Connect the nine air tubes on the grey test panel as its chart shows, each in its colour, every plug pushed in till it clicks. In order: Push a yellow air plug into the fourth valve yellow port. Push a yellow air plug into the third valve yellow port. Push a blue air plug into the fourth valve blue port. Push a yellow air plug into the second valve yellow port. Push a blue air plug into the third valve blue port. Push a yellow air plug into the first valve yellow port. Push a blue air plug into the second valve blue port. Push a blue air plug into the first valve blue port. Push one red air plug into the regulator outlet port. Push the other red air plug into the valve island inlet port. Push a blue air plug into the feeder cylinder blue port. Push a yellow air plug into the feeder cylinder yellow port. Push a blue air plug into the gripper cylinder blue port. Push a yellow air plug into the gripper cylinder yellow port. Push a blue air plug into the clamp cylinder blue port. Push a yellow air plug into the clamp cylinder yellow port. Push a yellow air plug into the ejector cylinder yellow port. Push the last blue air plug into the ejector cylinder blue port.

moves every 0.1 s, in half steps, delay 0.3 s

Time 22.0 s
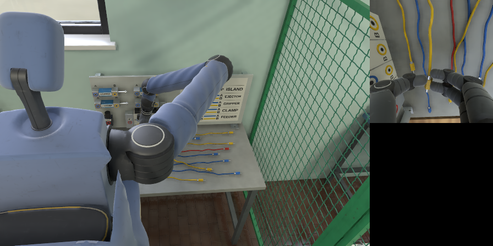C543 R455800547486599502493501400004t500480659i515506661m485508661e544655499

R524498496500536500500
R524498496500536500500t500511494i500491495m500489494
R525498498500536500500e517510489
R524498496499536498500t500512493i500491494m500488493e515506489
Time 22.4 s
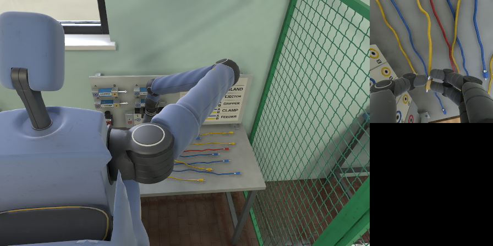C543 R461800547487599505465500406004t500481660i515506661m485508662e551657496

R524498496499536498500e515510489
R524498496502536499500t500513493i500490494m500487493e522514484
R524498496502536499500e522514484
R524498496500536500500t500514492i500489493m500487492e513510490
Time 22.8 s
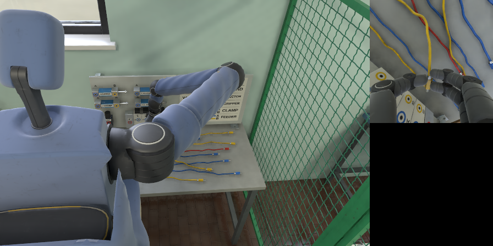C543 R467800547489599508440500420003t500481660i515506661m485508662e556658493

R525498498500536500500
R523496499500534500500t500515492i500489493m500486492
R523498497499534498500
R524496496499536498500t500516491i500488493m500485491
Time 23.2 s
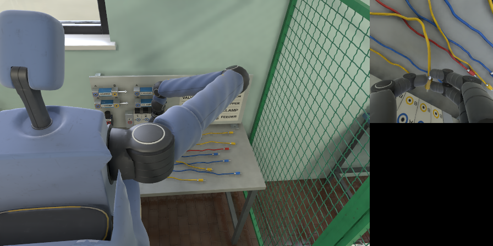C543 R474801547492599511420500440003t500481660i515505661m485508662e560660490

R524498496500536500500
R525498498500536500500t500517490i500487492m500484490
R523500503501534497500e503508497
R512516523501522497500t500518489i500487491m500483490e486512508
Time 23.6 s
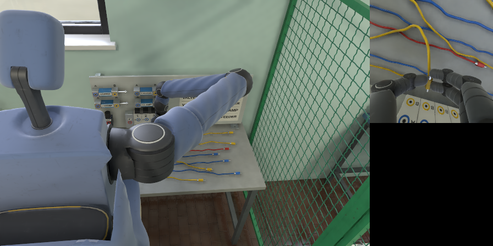C543 R480801547495599513407500464003t500481660i515505661m485508662e564662487

R501528543500510500500e472522516
R494522544t500519488i500486490m500482489e469514519
R495506535t500520488e478510514
R497496519e488506507
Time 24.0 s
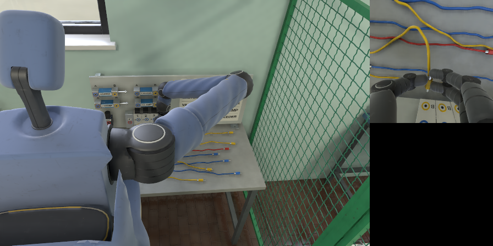C543 R484803551498599514401500484002t500481660i515504661m485508662e564664486

Rt500518489i500487491m500483489
Rt500517490i500488492m500484490
hold
R496498502
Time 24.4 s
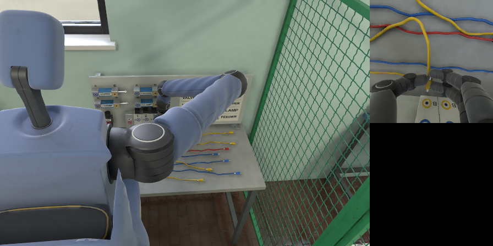C543 R483806558498599513401500485002t500482660i515504661m485508662e560666489

R496496510504500500500
R494496522506500500500
R494496526506500500500
R492494527507500501500
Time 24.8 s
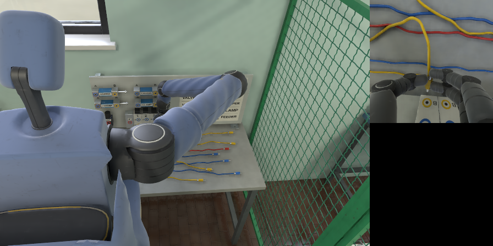C543 R483806558498599514401500485002t500481660i515504661m485508662e559666489

R494494522
R497496519504498498500
R495496515
R495496513
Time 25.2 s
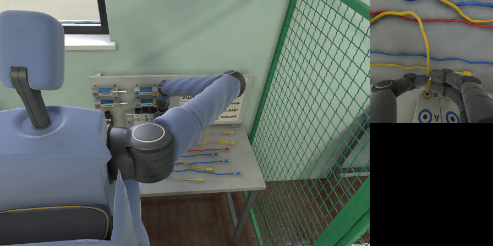C543 R482805564498598518401500485002t500481660i515504661m485508662e558666490

Rt500519489i500486491m500482489
Rt500520487i500485490m500481488
Rt500522486i500483489m500479487
hold
